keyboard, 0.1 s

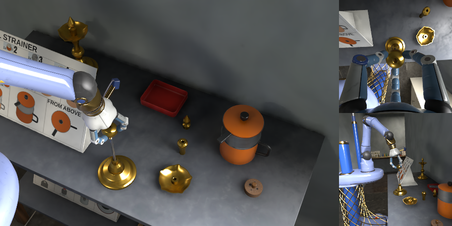R -173 1051 749, 14 96 23, 51 13 -85, 38, tips 0 -27 146, 22 13 146, -24 14 146. Base. Camera 1296, 0 79 61, 100 1 0

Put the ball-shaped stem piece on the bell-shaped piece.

> f3 i1 l1 x14
